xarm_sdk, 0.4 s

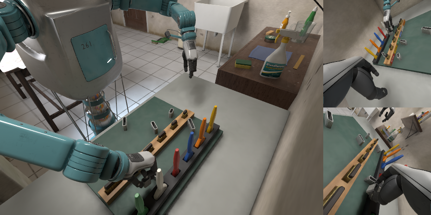R 560 -325 76, 16 -7 -98, 41 91 0, 10, tips 15 29 123, 15 65 124, 7 44 68. L 501 165 158, 0 0 -100, -67 74 0, 26, tips 15 -18 124, 15 -75 125, 6 -44 74. Base. Camera 714 -502 562, -35 66 -67, 89 45 -3
right.set_servo_cartesian([559.9, -325.4, 75.8, 179.8, 10.1, 155.9])
right.set_gripper_position(90)
right.move_thumb(15.3, 29.2, 123.5)
right.move_index(15.1, 64.9, 124.5)
right.move_middle(6.8, 43.8, 68.2)
left.set_servo_cartesian([500.6, 165.4, 157.6, 179.8, 0.0, -137.8])
left.set_gripper_position(230)
left.move_thumb(15.0, -18.4, 124.3)
left.move_index(15.1, -75.2, 125.3)
left.move_middle(6.4, -43.5, 73.8)
base.move(0.0, 0.0, 0.0)

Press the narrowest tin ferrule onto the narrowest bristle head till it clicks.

right.set_servo_cartesian([558.5, -236.8, 97.1, 180.0, 9.7, 159.1])
right.set_gripper_position(0)
right.move_thumb(16.3, 42.7, 119.6)
right.move_index(16.7, 52.3, 120.7)
right.move_middle(6.9, 43.8, 63.8)
left.set_servo_cartesian([500.8, 165.5, 157.5, 179.7, 0.0, -137.8])
left.move_thumb(15.2, -18.8, 124.3)
left.move_middle(6.4, -43.8, 73.6)
